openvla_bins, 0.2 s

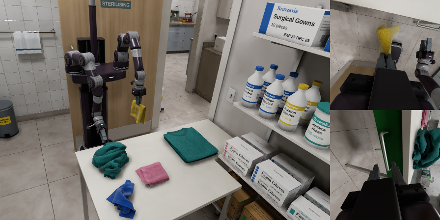R -449 224 1683, 37 86 -35, 36 -48 -80, 36. L -200 -53 1714, -11 86 49, -86 17 -49, 8. Base. Camera 1815, 10 -87 -48

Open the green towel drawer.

128 128 128 128 128 128 97 128 128 128 128 128 128 14 128 128 128
